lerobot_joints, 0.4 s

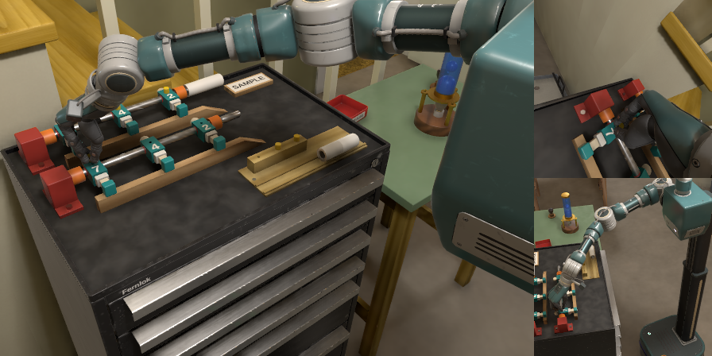R joints 77 1 -93 42 62 -47 35, 732 83 73, -1 -4 -100, 96 30 -2, 2, tips 16 34 124, 24 48 125, 6 55 125, -10 43 56, -22 42 51. Torso joints 889. Base. Camera 19 472 651, 47 -61 -64, -78 -63 2
{"j1.pos": 76.5, "j2.pos": 0.7, "j3.pos": -93.4, "j4.pos": 41.8, "j5.pos": 61.7, "j6.pos": -47.0, "j7.pos": 35.0, "grip.pos": 2, "thumb_x.pos": 16.5, "thumb_y.pos": 34.4, "thumb_z.pos": 123.9, "index_x.pos": 23.9, "index_y.pos": 48.2, "index_z.pos": 125.1, "middle_x.pos": 5.8, "middle_y.pos": 54.6, "middle_z.pos": 125.2, "ring_x.pos": -9.9, "ring_y.pos": 43.2, "ring_z.pos": 56.0, "little_x.pos": -21.9, "little_y.pos": 42.1, "little_z.pos": 50.9, "t1.pos": 889.2, "forward.pos": 0.0, "left.pos": 0.0, "turn_left.pos": 0.0}

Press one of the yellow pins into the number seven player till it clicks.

{"j1.pos": 77.7, "j2.pos": 3.2, "j3.pos": -93.2, "j4.pos": 46.6, "j5.pos": 60.8, "j6.pos": -48.8, "j7.pos": 37.1, "grip.pos": 9, "thumb_x.pos": 16.5, "thumb_y.pos": 29.8, "thumb_z.pos": 124.0, "index_x.pos": 23.9, "index_y.pos": 51.5, "index_z.pos": 126.0, "middle_x.pos": 5.8, "middle_y.pos": 58.6, "middle_z.pos": 124.3, "ring_x.pos": -10.0, "ring_y.pos": 43.4, "ring_z.pos": 55.9, "little_x.pos": -21.2, "little_y.pos": 41.3, "little_z.pos": 51.6, "t1.pos": 889.2, "forward.pos": 0.0, "left.pos": -0.1, "turn_left.pos": 0.0}
